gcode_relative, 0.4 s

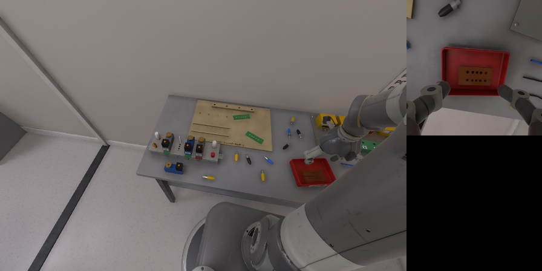R 415 -203 124, 4 -11 -99, 31 -94 12, 75, tips 0 -50 176, 30 122 160, 0 48 178, -30 124 157. Camera 9 174 731, 55 14 -83, 24 -97 0

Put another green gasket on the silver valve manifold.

G91 G1 X25.1 Y51.1 Z15.5 A0.5 B2.0 C32.3 S75.5
